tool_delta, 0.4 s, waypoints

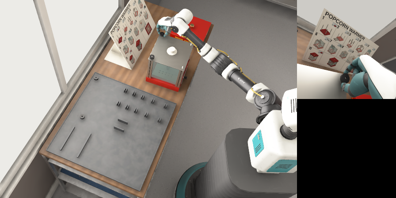R 188 1346 1254, -1 100 1, -77 -2 64, 10, tips 11 31 124, 18 66 125, 7 45 70, -10 42 62, -22 41 56. Base. Camera 1583, 7 86 51, 100 -8 0

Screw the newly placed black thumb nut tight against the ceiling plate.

R500500499501500499506t505495500i497505500m500500500r500500500l500500500 B500500500
